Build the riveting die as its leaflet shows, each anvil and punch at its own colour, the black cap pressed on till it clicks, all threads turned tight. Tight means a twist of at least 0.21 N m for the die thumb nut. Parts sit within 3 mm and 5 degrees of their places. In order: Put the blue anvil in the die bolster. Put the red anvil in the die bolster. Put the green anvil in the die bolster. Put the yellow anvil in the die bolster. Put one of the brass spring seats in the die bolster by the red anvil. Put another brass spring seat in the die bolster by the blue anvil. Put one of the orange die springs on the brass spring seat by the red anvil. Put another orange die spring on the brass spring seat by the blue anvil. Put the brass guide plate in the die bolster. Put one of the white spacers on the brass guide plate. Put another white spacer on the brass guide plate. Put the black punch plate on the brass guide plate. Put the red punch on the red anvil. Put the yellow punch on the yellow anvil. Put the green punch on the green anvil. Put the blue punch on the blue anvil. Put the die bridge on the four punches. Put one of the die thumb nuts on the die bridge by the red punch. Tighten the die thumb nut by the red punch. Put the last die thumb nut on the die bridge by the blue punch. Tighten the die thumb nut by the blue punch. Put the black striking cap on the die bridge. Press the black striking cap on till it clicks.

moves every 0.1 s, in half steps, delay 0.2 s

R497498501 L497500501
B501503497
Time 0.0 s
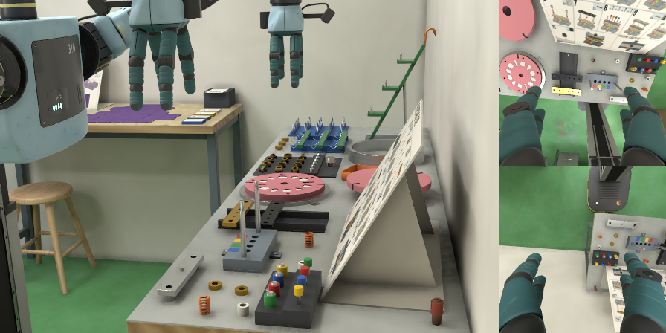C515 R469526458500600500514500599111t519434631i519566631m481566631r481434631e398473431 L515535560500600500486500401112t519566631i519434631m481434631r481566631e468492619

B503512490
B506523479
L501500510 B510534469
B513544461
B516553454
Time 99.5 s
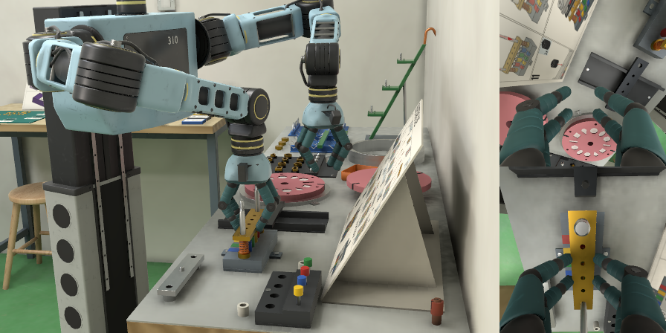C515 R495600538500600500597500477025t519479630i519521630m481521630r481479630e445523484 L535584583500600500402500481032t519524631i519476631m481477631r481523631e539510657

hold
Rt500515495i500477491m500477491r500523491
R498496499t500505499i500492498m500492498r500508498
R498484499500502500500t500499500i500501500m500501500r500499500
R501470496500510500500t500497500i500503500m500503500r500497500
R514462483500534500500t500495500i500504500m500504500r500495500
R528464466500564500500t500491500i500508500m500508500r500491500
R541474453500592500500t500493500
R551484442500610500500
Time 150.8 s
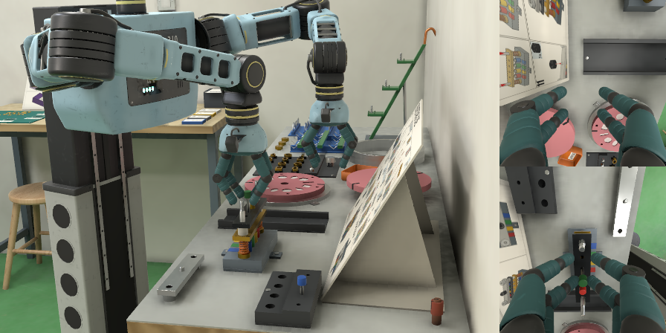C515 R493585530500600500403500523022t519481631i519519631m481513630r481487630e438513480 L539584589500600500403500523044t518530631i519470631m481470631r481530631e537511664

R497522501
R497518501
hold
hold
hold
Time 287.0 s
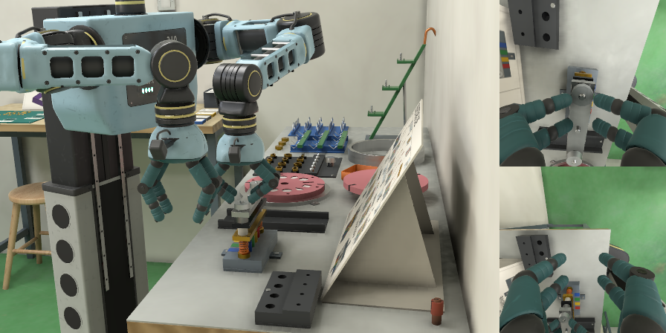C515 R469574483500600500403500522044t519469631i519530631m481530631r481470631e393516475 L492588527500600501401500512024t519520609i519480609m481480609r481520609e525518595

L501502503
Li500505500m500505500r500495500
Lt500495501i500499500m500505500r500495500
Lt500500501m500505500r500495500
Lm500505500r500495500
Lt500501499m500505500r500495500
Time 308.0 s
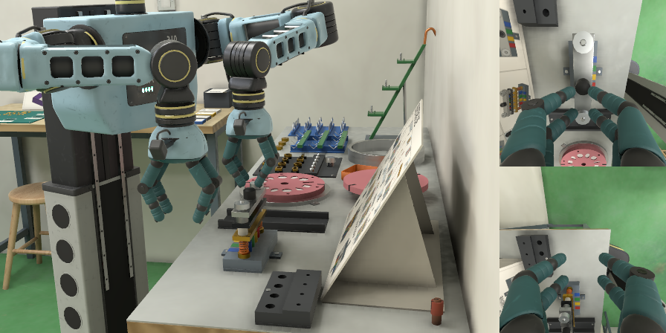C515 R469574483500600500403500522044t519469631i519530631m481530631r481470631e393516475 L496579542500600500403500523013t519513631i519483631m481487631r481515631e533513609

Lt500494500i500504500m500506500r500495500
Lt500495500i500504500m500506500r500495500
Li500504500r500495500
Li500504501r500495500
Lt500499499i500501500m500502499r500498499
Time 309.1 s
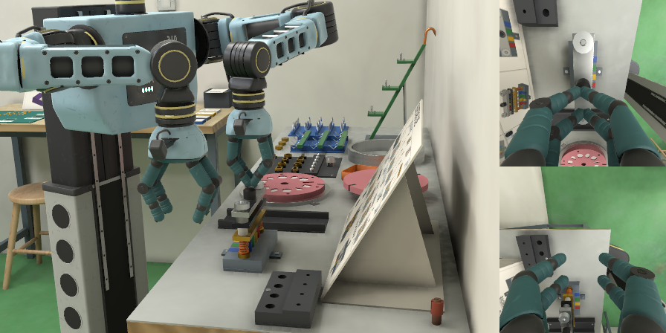C515 R469574483500600500403500522044t519469631i519530631m481530631r481470631e393516475 L497580542500600500403500523000t519502630i519491630m481496631r481507631e533513609

L498518503i500502499m500504498
L501518503t500493497i500514493m500515492r500485492
L501516503t500487493i500526485m500526483r500474484
Lt500486493i500525486r500475485
Lt500490496i500519491m500520489r500481490
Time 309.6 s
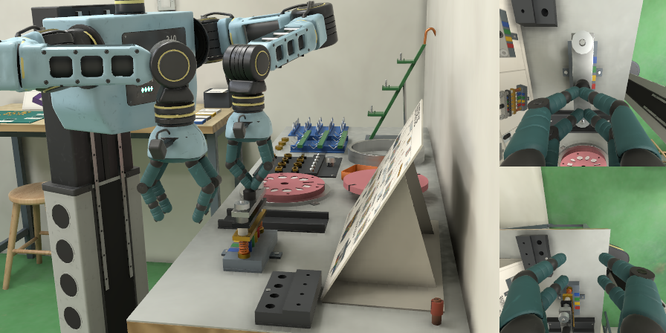C515 R469574483500600500403500522044t519469631i519530631m481530631r481470631e394516475 L496581542500600499403500523000t518501628i519489630m481496631r481507630e534514609

Lt500494498i500513494m500514493r500487494
Lt500498500i500507497m500508496r500493497
Lm500509496
Li500509498r500492497
hold
L502506504t500505502i500504498m500503498r500497498
L502498504t500516503i500494500m500490500r500508500
L501492503t500518503i500488500m500481500r500516500
L498488503t500523503i500488500m500482500
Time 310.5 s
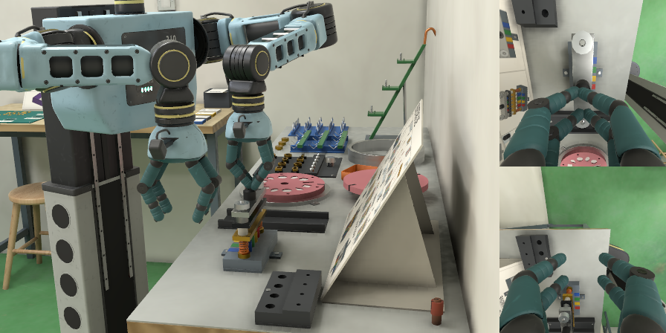C515 R469575483500600500403500522044t519469631i519530631m481530631r481470631e394516475 L496581542500600499403500523000t518501628i519488631m481495631r481508631e534514609

L497488505t500521502i500492500
Lt500509500i500496500r500505500
Lt500501500
hold
L501502503
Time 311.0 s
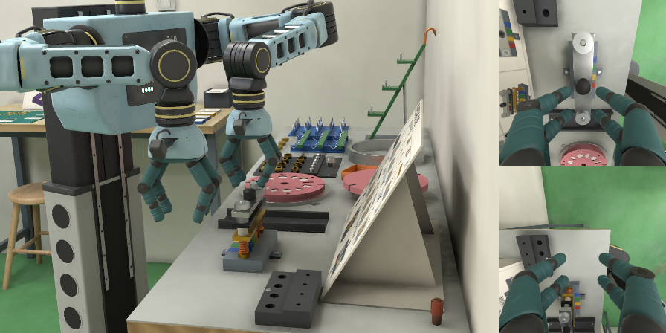C515 R469574483500600500403500522044t519469631i519530631m481530631r481470631e393516475 L496579543500600500403500523034t518527631i519477631m481476631r481523631e534513609

L499504502
L498514503
L498522503
L499526504
L501524503
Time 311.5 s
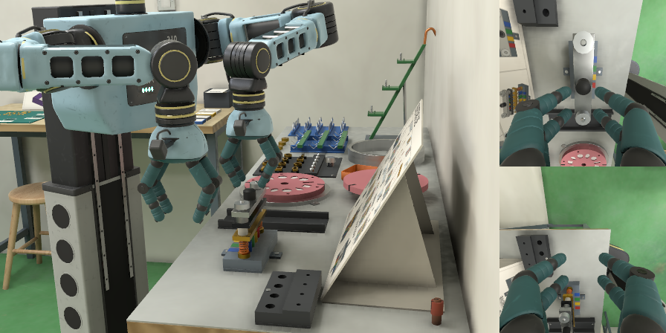C515 R469574483500600500403500522044t519469631i519530631m481530631r481470631e393516475 L496580542500600500403500523032t518524631i519476631m481476631r481524631e533514609

hold
L499508502
hold
hold
hold
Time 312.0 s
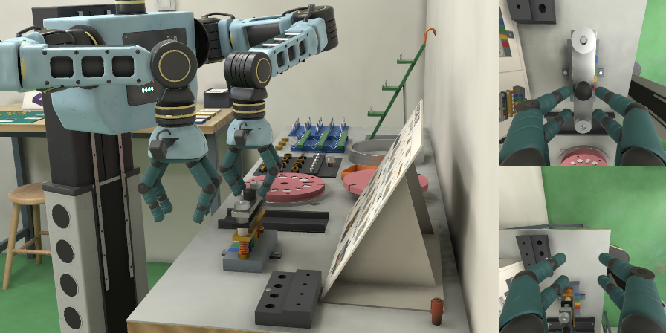C515 R470574483500600500403500522044t519469631i519530631m481530631r481470631e393516475 L496584542500600500403500523032t518524631i519476631m481476631r481524631e533516608

Lt500495500i500504500m500504500r500495500
hold
Lt500495500i500504500m500504500
Lt500495500i500504500m500504500r500495500
Li500504500m500504500
Lt500498499i500502499m500502499r500498499
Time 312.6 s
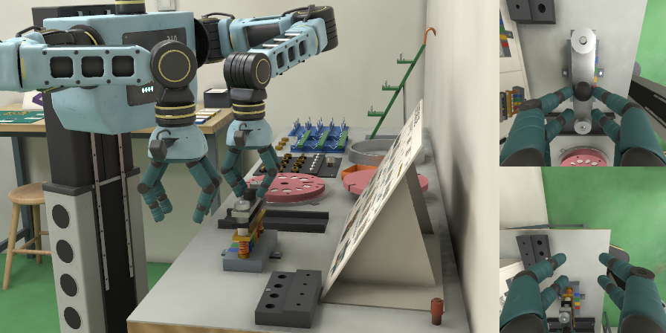C515 R469574483500600500403500522044t519469631i519530631m481530631r481470631e393516475 L496584542500600500403500523023t518519631i519480631m481480631r481519631e533516608

Lt500496498i500506498m500506498r500494498
Lt500492497i500511496m500510496r500490496
Li500512496r500490496
Lt500491497i500512496m500508497r500492497
Lt500491497m500504499
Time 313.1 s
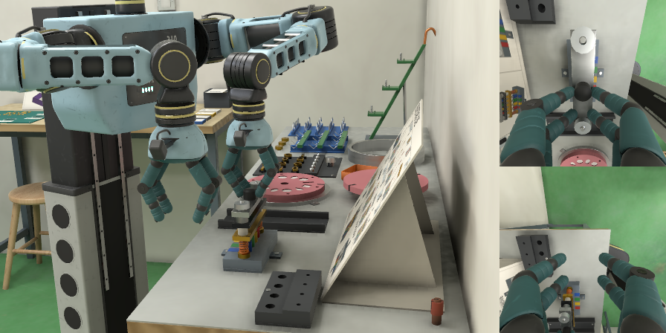C515 R469574483500600500403500522044t519469631i519530631m481530631r481470631e393516475 L496584542500600500403500523019t518518631i519482630m481488628r481511628e533516608

L501496503r500498500
L501492503
L501490503
L501488503
hold
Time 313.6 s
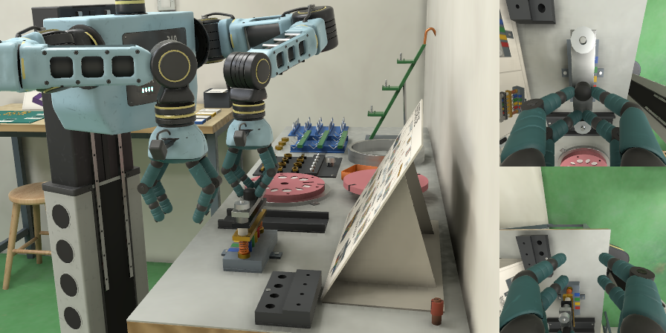C515 R469575482500600500403500522044t519469631i519530631m481530631r481470631e393516475 L496584542500600500403500523019t518518631i519483630m481492627r481507627e533515608

hold
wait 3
L499496502t500495499i500506499m500501500r500499500
Lt500499500i500499500m500501500r500501500
L499480502t500502500i500498500m500498500r500502500
L502460508t500504499i500496499m500496500r500504500
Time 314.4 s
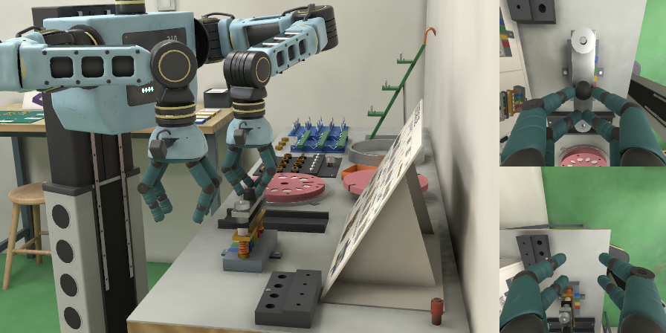C515 R470574483500600500403500522044t519469631i519530631m481530631r481470631e393516475 L496584542500600501403500523020t518519631i519482631m481492627r481507628e533515608

L509440530t500511500i500490500m500486502r500515502
L519432558t500511500i500489500m500482503r500519503
L532436589m500483502r500517502
L540450609t500503500m500489502r500512502
L538466602m500494501
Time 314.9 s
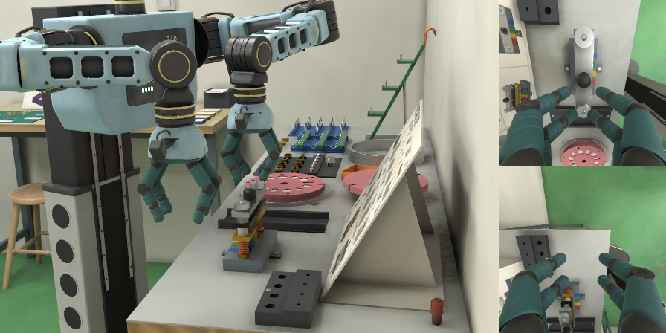C515 R469575482500600500403500522044t519469631i519530631m481530631r481470631e393516475 L498574547500600499403500523041t518529631i519473631m481479630r481521630e536510616

L529482582m500497501
L516492552m500498500r500502500
hold
L502498511m500499500
hold
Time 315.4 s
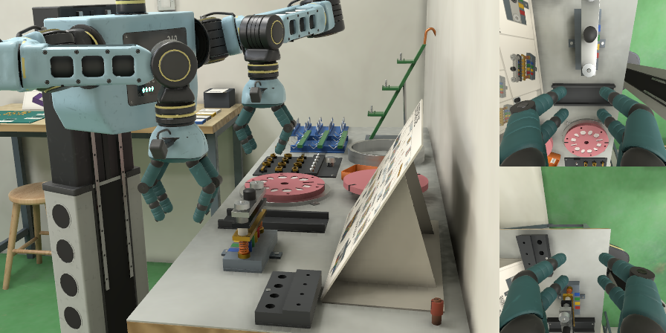C515 R470574483500600500403500522044t519469631i519530631m481530631r481470631e393516475 L504569563500600499403500523045t518531631i519470631m481470631r481530631e540509632

hold
hold
hold
hold
hold
